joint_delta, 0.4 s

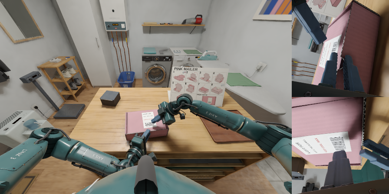R joints 54 40 -68 102 -96 59 -50, 449 -45 113, 5 63 -78, -97 -14 -18, 0. L joints 53 27 -115 116 -40 -75 -154, 395 -11 77, 87 -43 -24, -30 -7 -95, 12. Torso joints 494. Base. Head 0 40. Camera 113 0 571, 77 0 -64, 0 -100 0

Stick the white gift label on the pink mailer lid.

R521518517520526528507500 L496526490561498463472502 B500500500
